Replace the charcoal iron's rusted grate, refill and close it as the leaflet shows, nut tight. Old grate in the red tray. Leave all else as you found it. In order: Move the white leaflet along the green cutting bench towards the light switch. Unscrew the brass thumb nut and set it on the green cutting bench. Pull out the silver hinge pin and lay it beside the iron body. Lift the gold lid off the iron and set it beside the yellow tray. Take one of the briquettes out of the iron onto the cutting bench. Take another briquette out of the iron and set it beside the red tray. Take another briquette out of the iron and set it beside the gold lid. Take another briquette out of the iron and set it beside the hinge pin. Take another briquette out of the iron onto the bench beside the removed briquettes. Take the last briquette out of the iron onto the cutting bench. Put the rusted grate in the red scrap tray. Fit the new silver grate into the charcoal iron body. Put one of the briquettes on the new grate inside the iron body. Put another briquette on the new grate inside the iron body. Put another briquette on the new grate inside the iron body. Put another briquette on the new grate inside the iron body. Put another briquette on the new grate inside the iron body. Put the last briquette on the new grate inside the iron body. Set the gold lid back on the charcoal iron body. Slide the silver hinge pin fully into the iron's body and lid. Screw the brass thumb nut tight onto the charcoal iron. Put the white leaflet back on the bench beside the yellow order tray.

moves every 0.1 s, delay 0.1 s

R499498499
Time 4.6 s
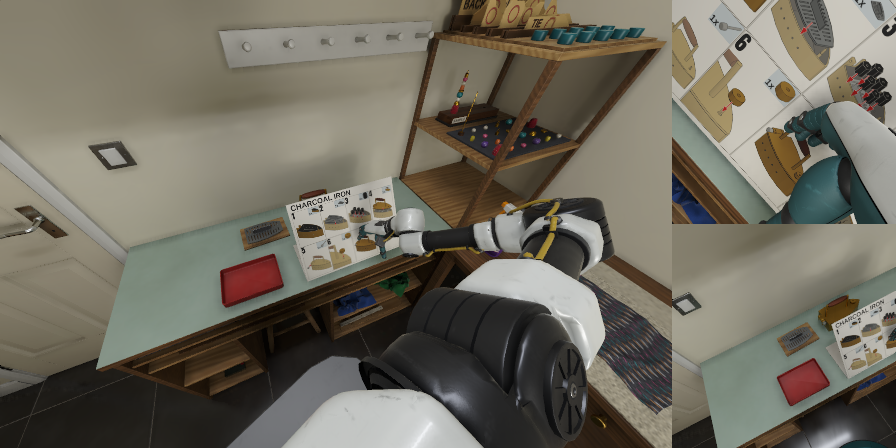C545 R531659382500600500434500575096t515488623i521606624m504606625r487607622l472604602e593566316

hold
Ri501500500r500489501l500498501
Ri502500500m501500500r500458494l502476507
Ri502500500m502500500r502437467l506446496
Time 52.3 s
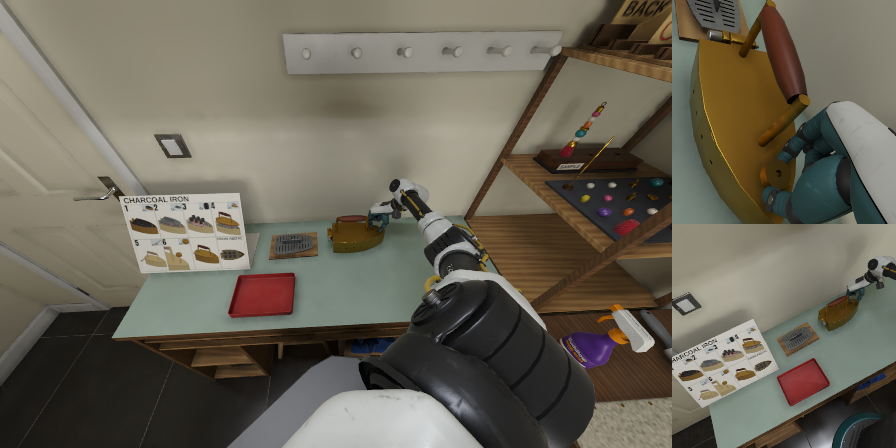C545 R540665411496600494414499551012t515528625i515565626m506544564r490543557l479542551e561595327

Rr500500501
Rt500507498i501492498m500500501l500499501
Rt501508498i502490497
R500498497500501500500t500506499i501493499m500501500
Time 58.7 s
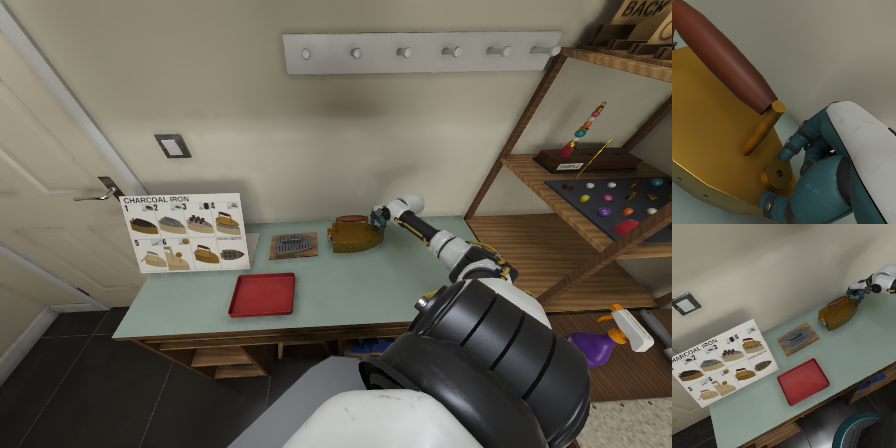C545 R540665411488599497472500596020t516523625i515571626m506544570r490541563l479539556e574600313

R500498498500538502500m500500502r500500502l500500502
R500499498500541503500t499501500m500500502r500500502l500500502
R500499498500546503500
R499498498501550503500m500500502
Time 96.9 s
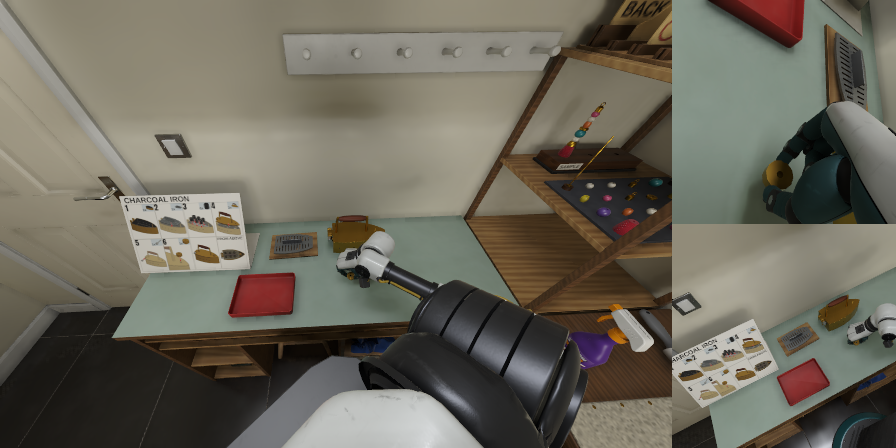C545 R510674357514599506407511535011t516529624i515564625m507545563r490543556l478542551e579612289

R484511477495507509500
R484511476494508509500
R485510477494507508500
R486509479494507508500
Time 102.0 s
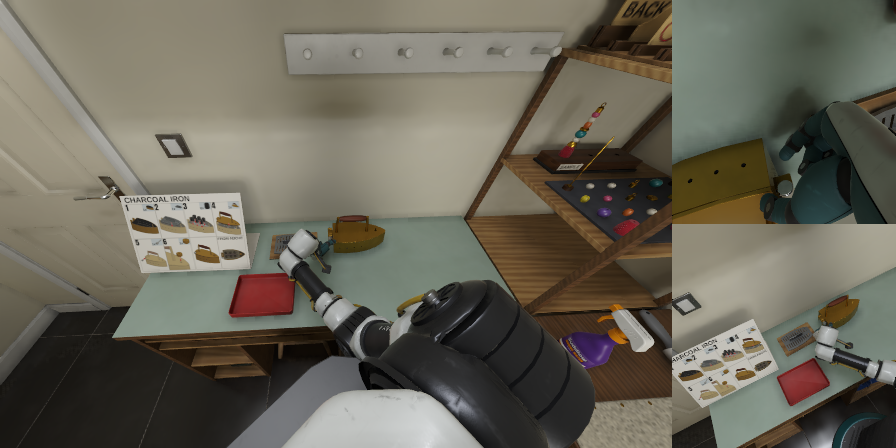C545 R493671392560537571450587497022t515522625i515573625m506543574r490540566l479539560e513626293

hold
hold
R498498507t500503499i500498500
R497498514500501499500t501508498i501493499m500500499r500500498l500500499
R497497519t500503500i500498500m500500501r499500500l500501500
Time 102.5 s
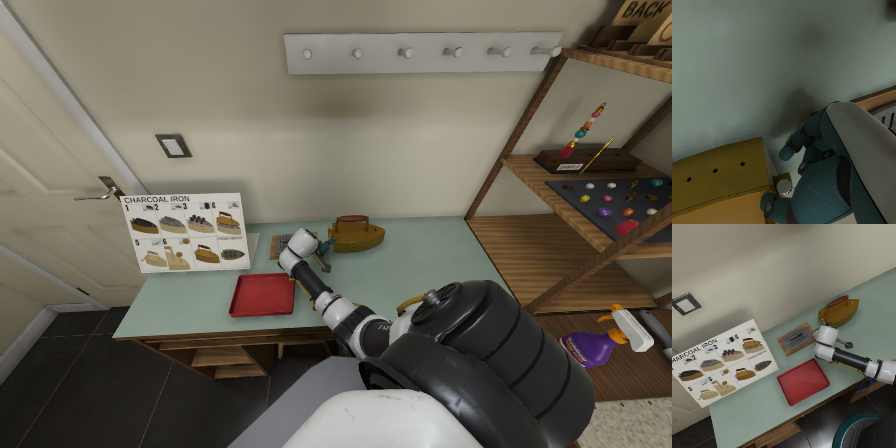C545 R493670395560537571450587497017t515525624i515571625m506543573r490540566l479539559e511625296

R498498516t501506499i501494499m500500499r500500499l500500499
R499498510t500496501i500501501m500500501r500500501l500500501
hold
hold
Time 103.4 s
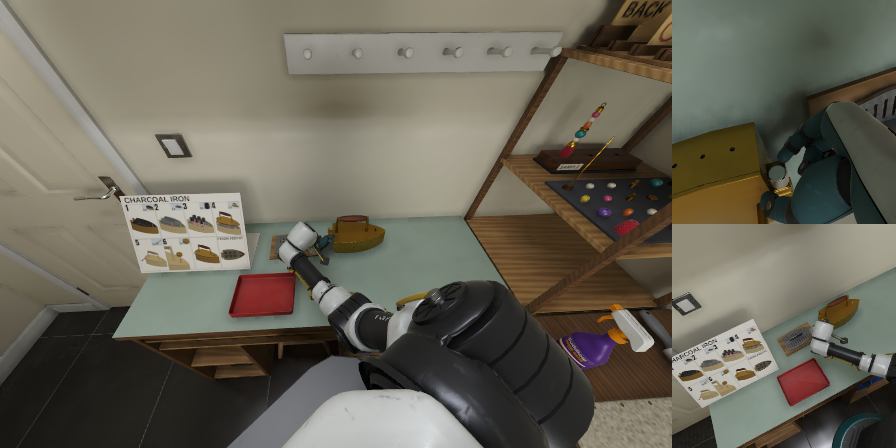C545 R492670399561537571451587497015t515526624i516567626m506543574r490540566l478539560e510623300

Rt499504500i500493500
Rt499504500i500493500
Rt500504500i501493500
Rt501500500i500496499
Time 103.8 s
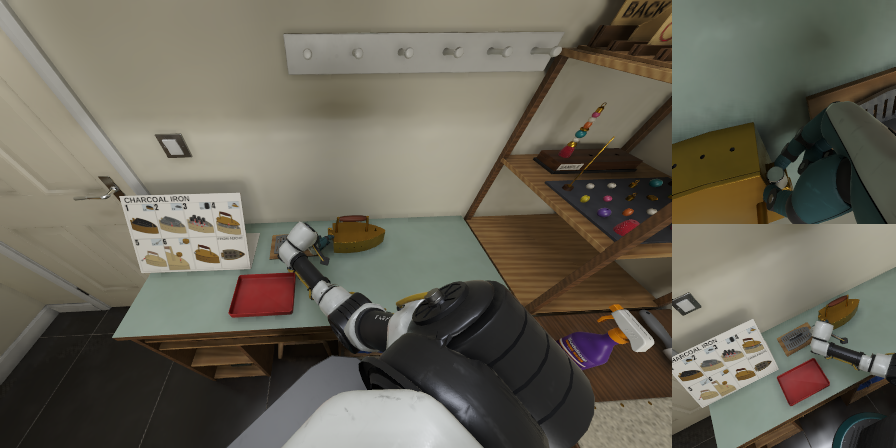C545 R492671399561537571451587497007t515530625i515561626m506543574r490540566l478539560e510623300

Rt501506498i501491497m500500499r500500499l500500499
Rt501513496i502485494m500500497r500500497l501500497
Rt501519494i503482493
R500498498t502518494m500500497r500500497l501501497
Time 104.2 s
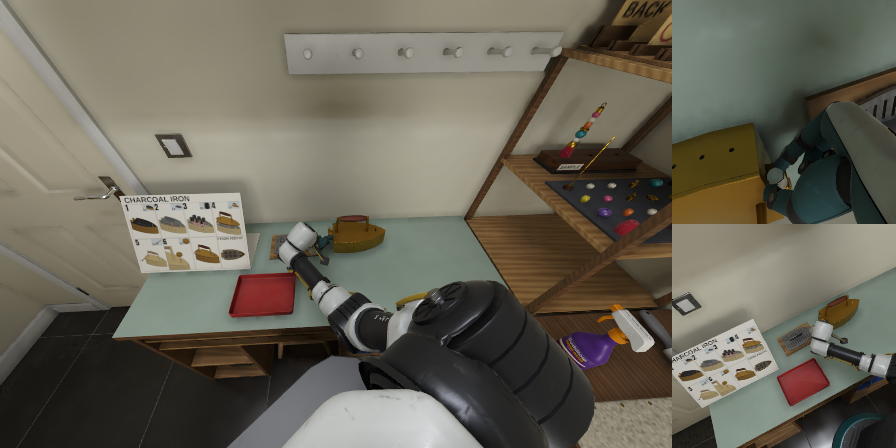C545 R492671399561537571451587497005t515531624i516558626m506543572r490540564l479539558e510623300

R500498490m500500497r500500497l501500497
R501498481500500501500m500500497r500500497l500500498
R502497473500500505500t502516495m500500497r500500497l500500498
R503496469500500509500
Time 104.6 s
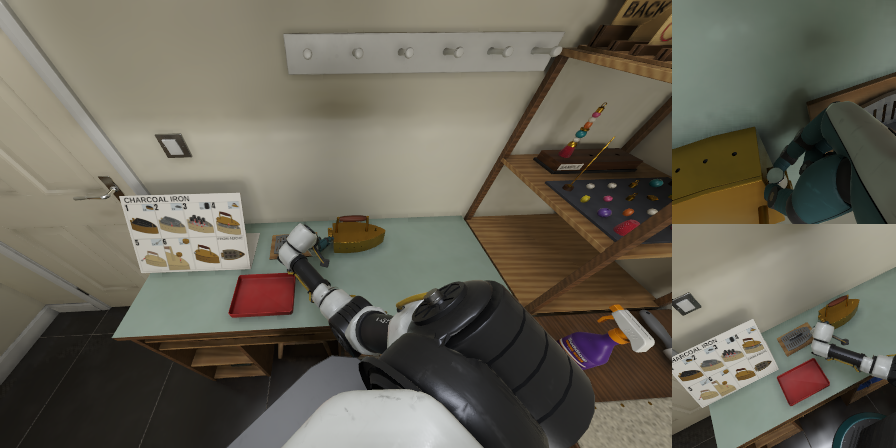C545 R492671395560538571450586497005t515531624i516558626m506544569r490540561l479539555e512626295

R502493468500500512500m500500497r500501497l500501498
R503489467499500513500
R506475467500503513500t502517494m500500497l500501498
R513465467501506513500m500500497r499501498
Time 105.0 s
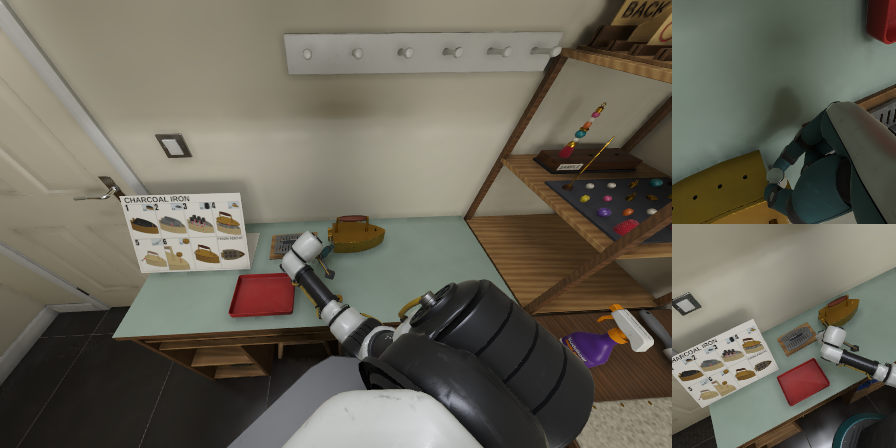C545 R493668383553547570437577496005t515531624i516558626m506544566r490541558l479540553e521630284

R528474467502511519500
R543494469502515524500
R556512478503518529500t502517495m500501499r500502499l500501499
R559519491503519530500
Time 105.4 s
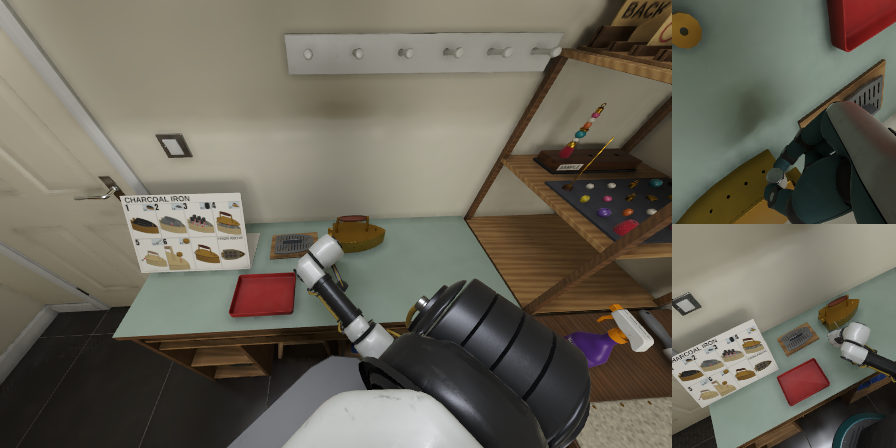C545 R505662371549559564419558509005t515531624i516558626m506544563r490542556l478541551e547631276

R558522507503518530500
R555522521502517528500
R551521531502516526500
R547520535502515524500
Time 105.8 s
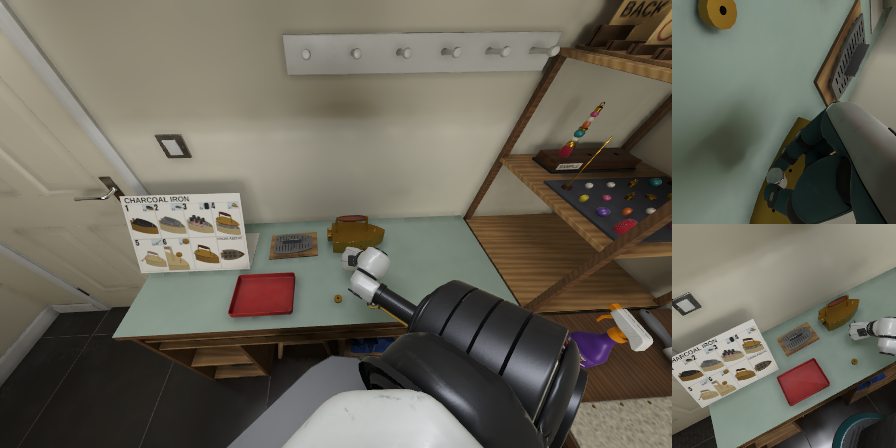C545 R525671374538574556408524530006t515531624i516558626m506545563r490543556l478542551e580613283

R538521531502512519500
R528521523502508514500
R514519513
R505515505501502503500
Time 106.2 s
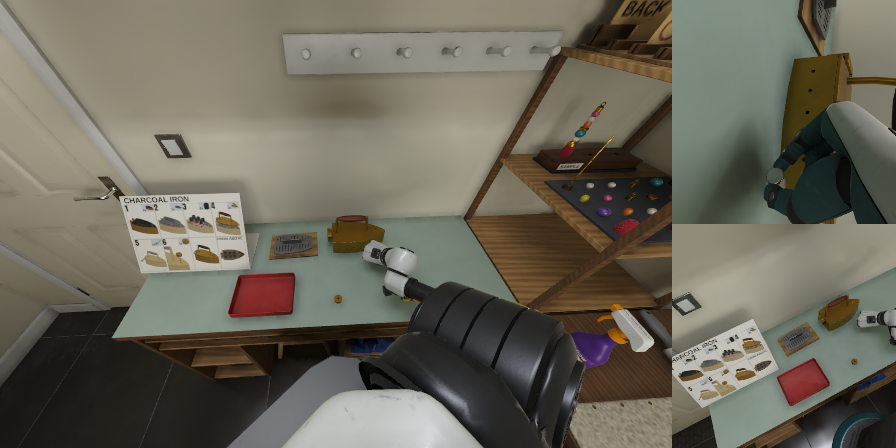C545 R539680385527581552410501544006t515531624i516558626m506545563r490543556l478542551e584609287

R499508500
hold
hold
hold
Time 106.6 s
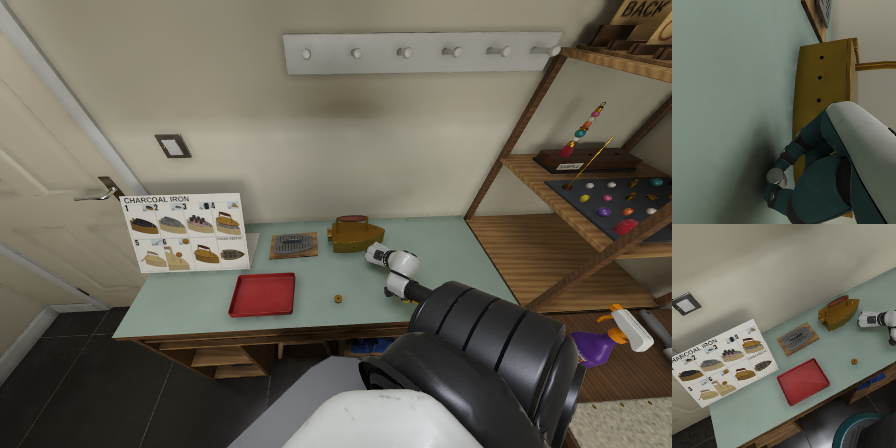C545 R540684385526581552410500545006t515531624i516558626m506545563r490543556l478542551e582611286

hold
hold
R498498500
hold
hold
R498499500
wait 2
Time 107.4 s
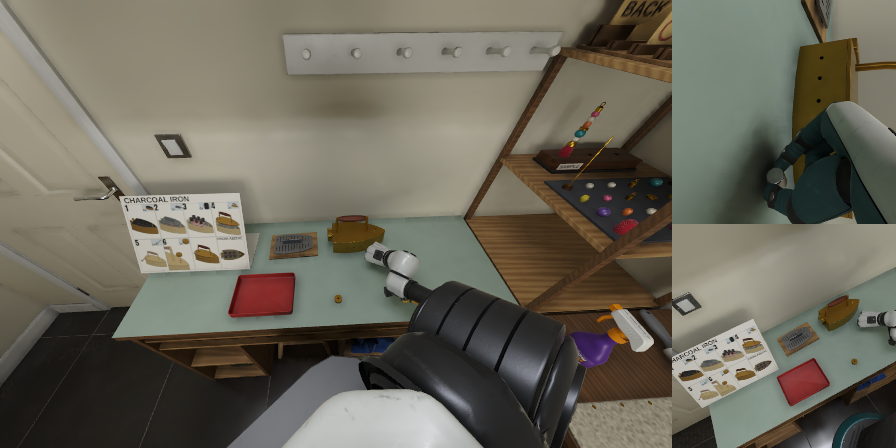C545 R540684386526581552410500545006t515531624i516558626m506545563r490543556l478542551e582611286

Rt501509497i502491497
Rt501500500i500499500
Rt500498500i500502500
Rt500496500i499504500
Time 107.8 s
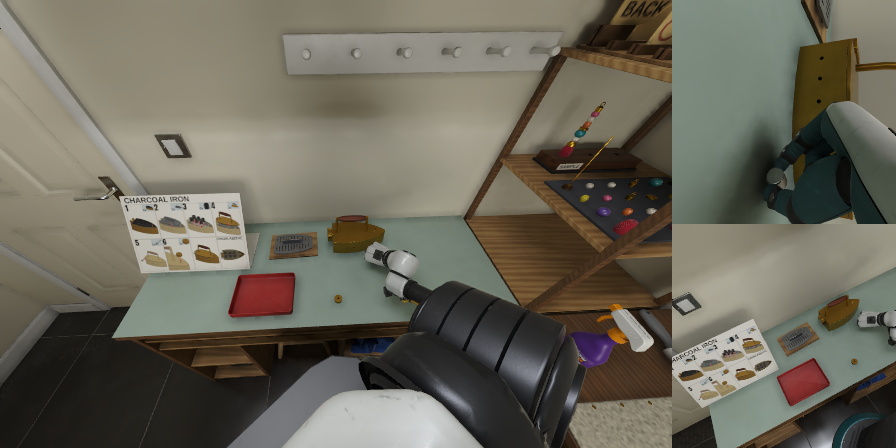C545 R539684386526581552410500545008t515529624i516559626m506545563r490543556l478542551e582611286

Rt500492500i499511499m500500502r500499502l500499501
Rm500497504r500496504l501497503
Rt500498500m500499507r500499505l500499504
Ri500502500m500500504r500499503l501499503
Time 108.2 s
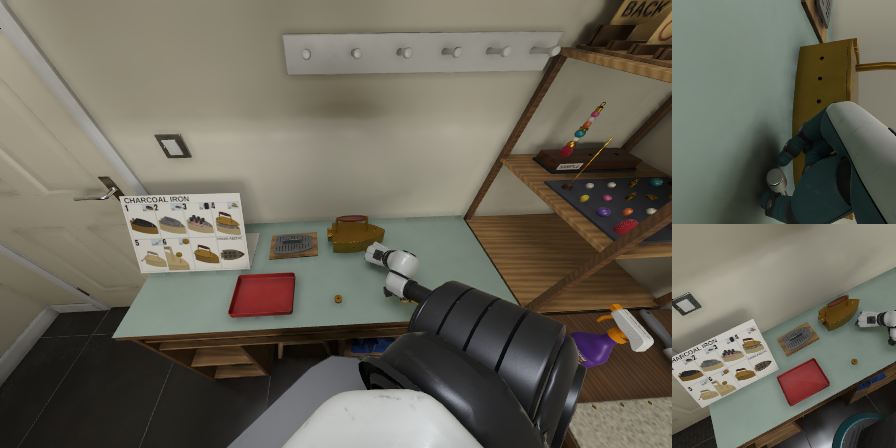C545 R540684386526581552410500545019t515522624i515569625m506543566r490541558l478540553e582611286

R499493500t500502500m500500503r500501505l501499505
R500483500i500499500m500500502
R500469500m500500502l500500504
R500456500m500500502r500500502
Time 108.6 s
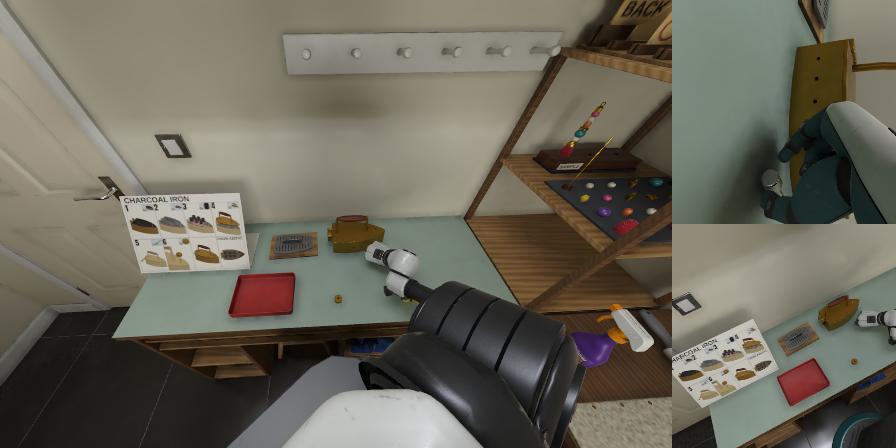C545 R540680386526581553410500545018t515524624i515570625m506543570r490541564l479539558e586607288

R499454500m500500502
R499462499m500500502r500499501
R498476499m500500502r500499501
Rm500500502
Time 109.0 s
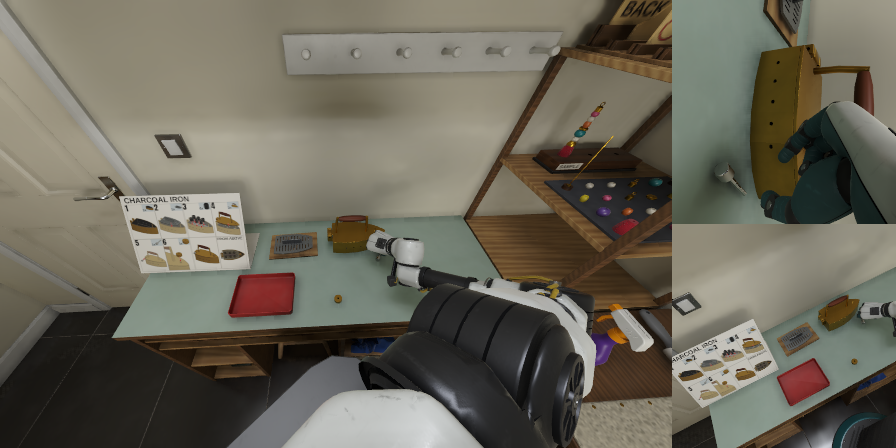C545 R540665386526581553410500544017t515524624i515570625m506543572r490541566l478539560e595589297

R498496500m500501502
hold
hold
Rt500499501i500501501m500500501
Rt499492502i500510502m499501510
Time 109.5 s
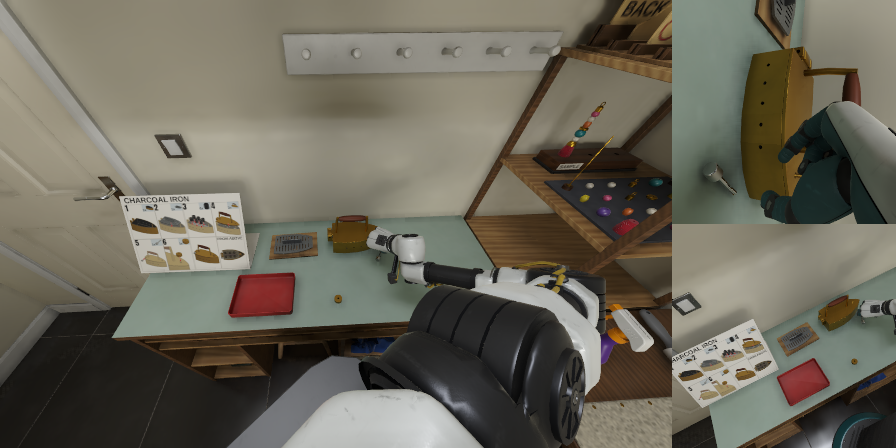C545 R539664386526581552410500545018t515524624i515570625m507543574r490540566l478539560e596588297

Rt499479502i503521502m498509532
Rt500470499i507529499m498542547
Rt501473497m499554539
Ri506515497m502545517
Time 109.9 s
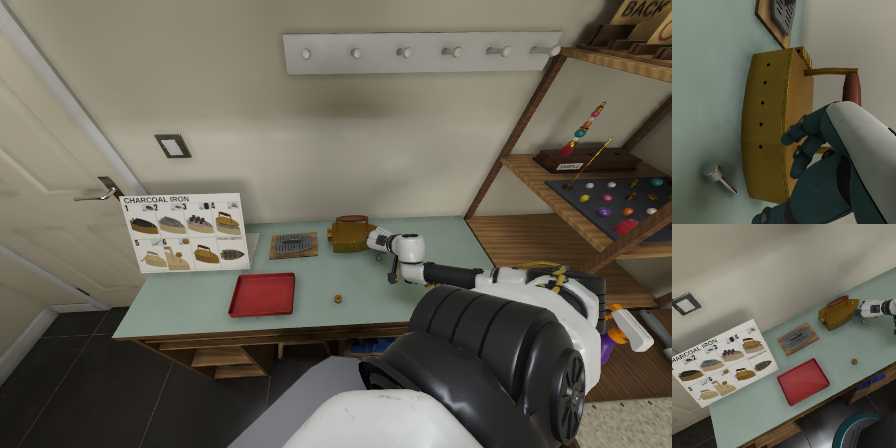C545 R539664386526581552410500545079t515495625i521599626m504579624r490540566l478539560e596588297

Rm502526501
Rt500497499m501513499
hold
hold
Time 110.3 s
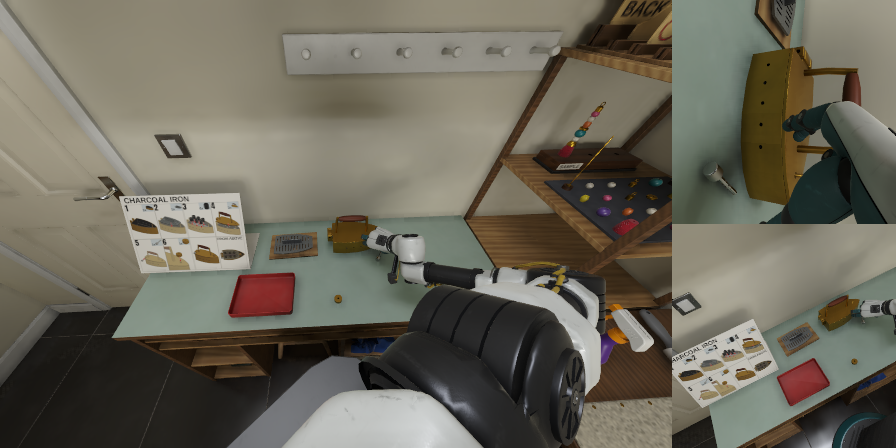C545 R539664386526581552410500545096t515488623i524606624m506606626r490540566l478539560e596588297

hold
R498497499500501500500t500502501i500498501m500499500
R492491498498506503500t500517501i500486501m500488499
R485483498495513507500t500516501i500489501m500488500
R475472500492524513500i500489500m500488500
R468464503489532517500t500505500i500490499m500488500
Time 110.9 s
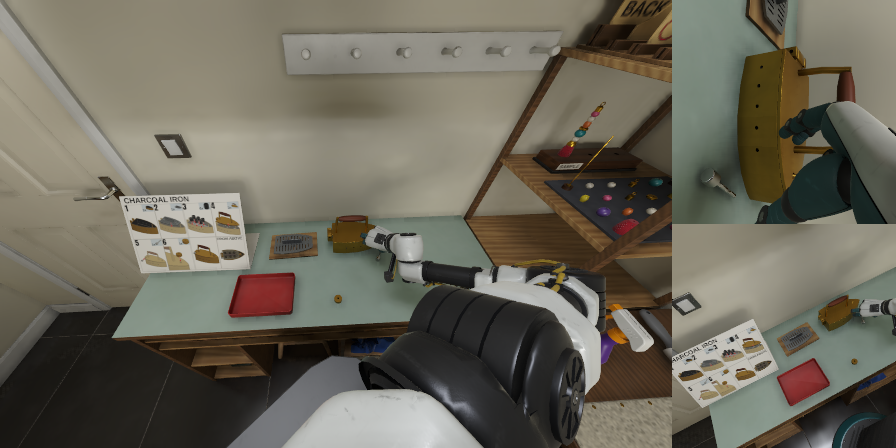C545 R536660385527585546416497554079t515501624i524594626m506595625r490540566l478539560e595587299

R464458512487538520500t500502498i500489500m500488500
R466457521486539521500t500501498i500489500m500488500
R471461533488535519500t500510499i500489500m500489500
R476467542489531517500t500512500i500495500m500495500
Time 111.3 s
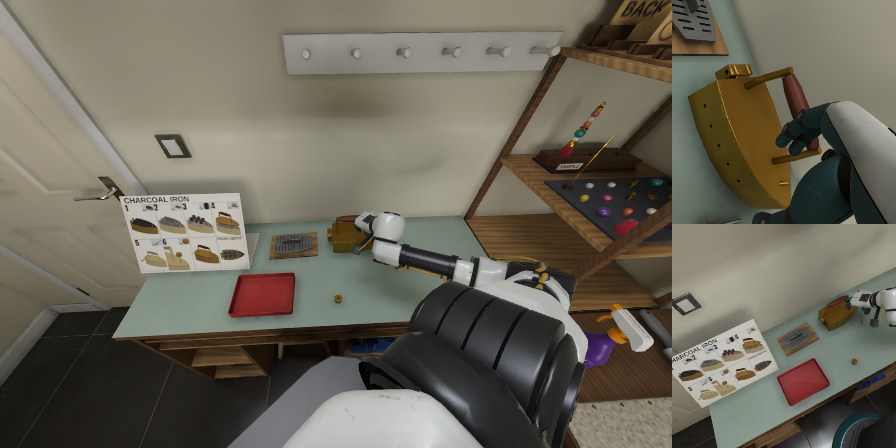C545 R524646389518596519453491588060t515506624i524580626m506581625r490540566l478539560e584598306

R481478549490528515500t500512500i500496500m500496500
R483488551491526513500t500503500i500497500m500497500
R487502538494519509500t500501500i500498500m501498500
R492512521497510505500t500503500i500498500m500498500
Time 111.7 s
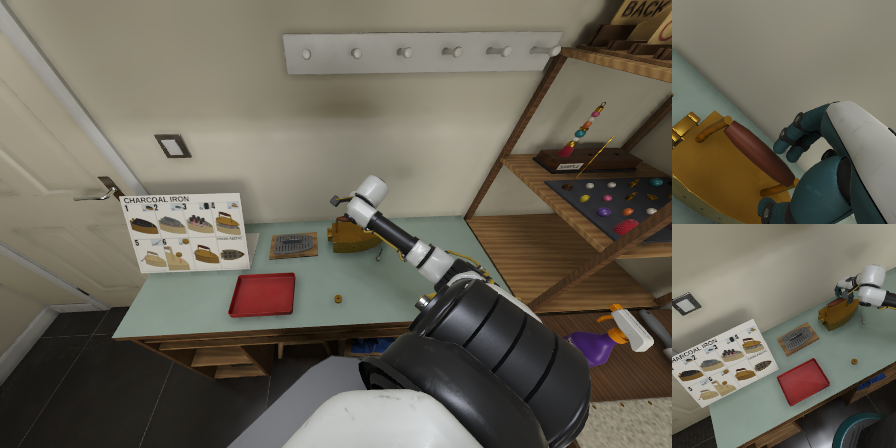C545 R516639406503600502488499599042t515517624i524574625m506575625r490540566l478539560e558609316

R498513506t500510499i499495499m500495499r500500497l501500498
R501505501501501500500t500502500i500501500m500501500r499500500l501500500
Ri500502500m500502500r500500501
Rl500500501
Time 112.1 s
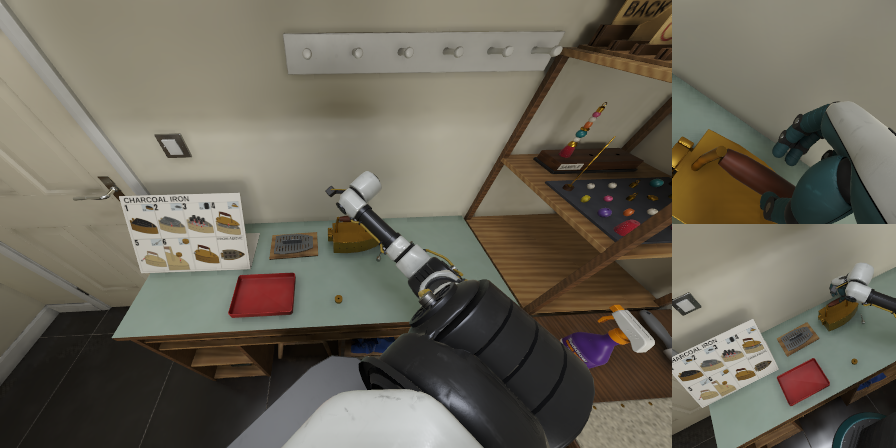C545 R515643410500600500494500600036t515522624i523573625m506573625r490540565l479539559e555611316

hold
R500503499t500502500i500499500m500499500
R501511500t500507499i500497499m500497499r500500498l500500499
R501518500t500503500i500499500m500499500r500500499l501500500
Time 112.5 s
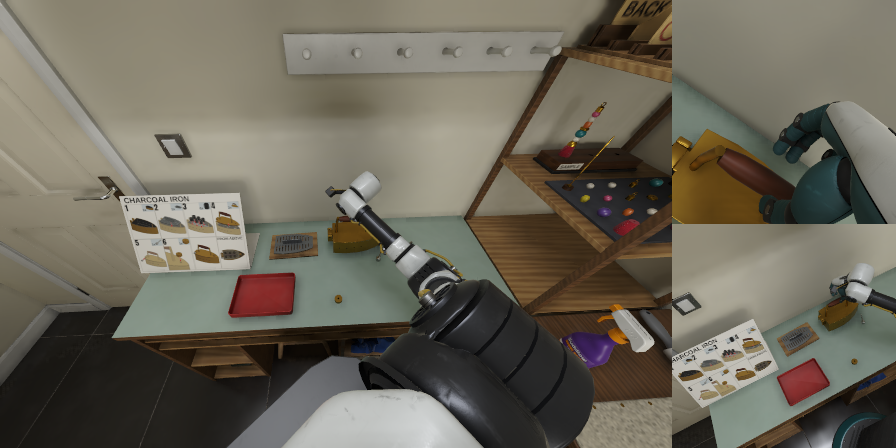C545 R515644410500600500494500600038t515521624i524574625m506574625r490540566l479539560e555611315

R501520499t500506499i500497500m500497500r500500499l500500499
R500515499t500497501i500500501m500500501r500500501l500500501
hold
R499501499i500501500
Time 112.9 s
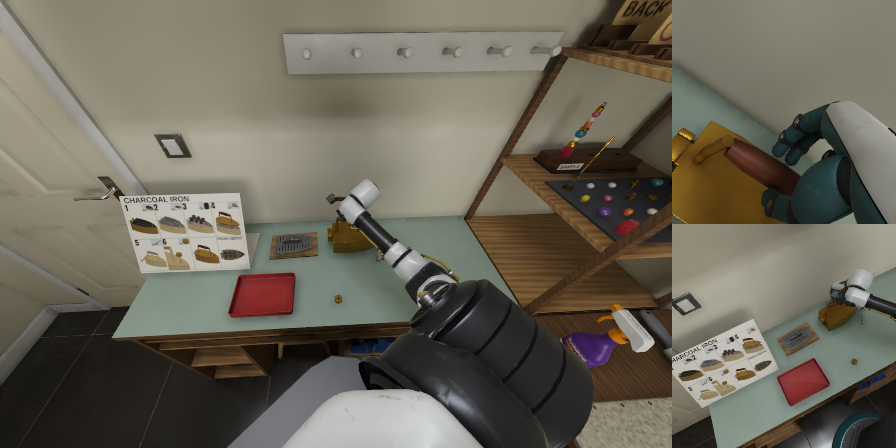C545 R516651410500600500494500600033t515524624i524572625m506572625r490540566l479539559e553613314

Rt500498500
hold
R500498499
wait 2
R500498499
R500497499500501500500
hold
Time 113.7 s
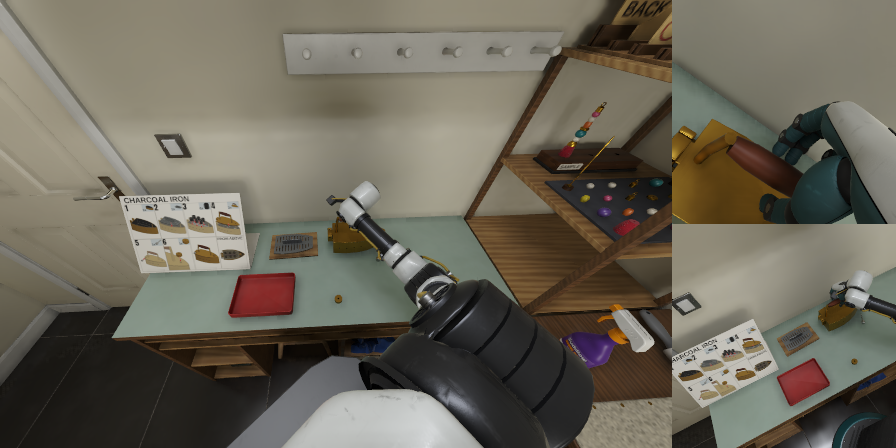C545 R516651410500600500494500600036t515521625i524572625m506572626r490540566l479539560e553613314

hold
hold
R500499498t500505500i500496500m500495500
Rt500506500
Ri500495500m500494500
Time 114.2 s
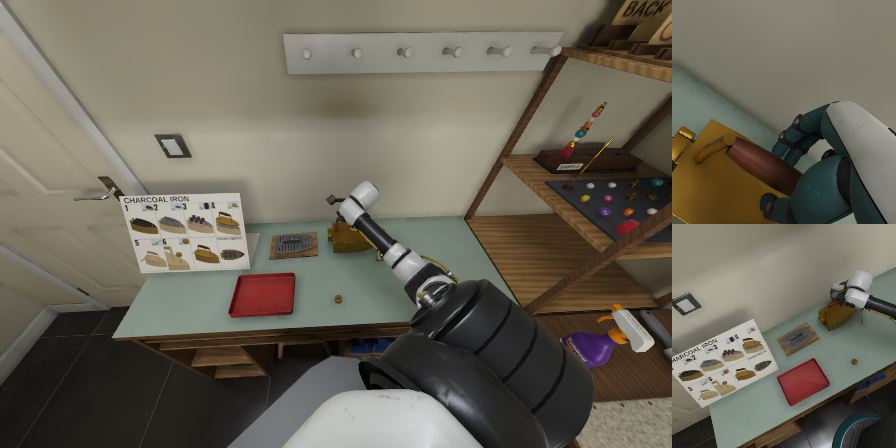C545 R516651410500600500495500600030t515525625i524569625m506569626r490540566l479539560e553613313

Rt500505500i500495500m500494500
Rt500505500i500495500m500494500
Rt500505500i500495500m500494500
Rt500501499i500499500m500498499
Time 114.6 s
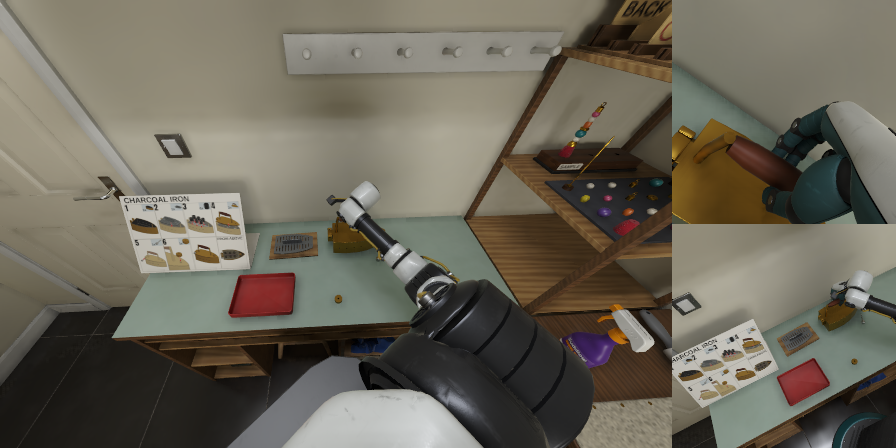C545 R516651410500600500495500600021t515528625i524564626m506563626r490540566l479539560e553613313

Rt501511497i499495499m500494497r500500499l500500499
Rt502523492i498490497m500489495r500500497l501500497
Rt503532488i498486495m499485493
Rt503530488m499485493r500500497l501501497
Rt503530488i498486495m499484493r500500497l501500497
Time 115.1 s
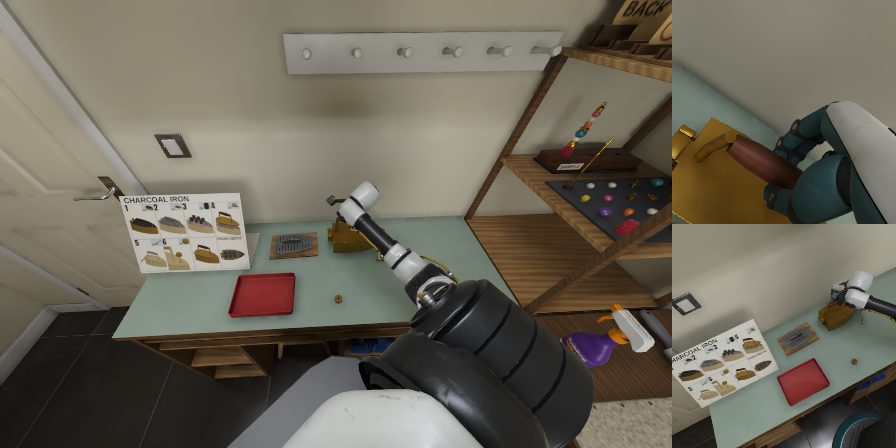C545 R516651410500600500495500600017t515531624i523563625m506562625r490540563l479539557e553613313

Rr500500497l500500498
Rr500500497l500500498
hold
Rr500501497l500501498
hold
